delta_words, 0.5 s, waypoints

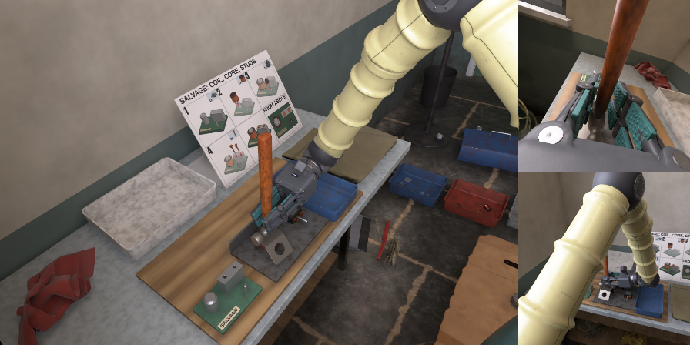R -31 590 571, -67 26 -70, -72 0 69, 24. Camera 718, -5 62 78, 100 8 0

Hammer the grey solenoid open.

R up 45 cw 1 close 24
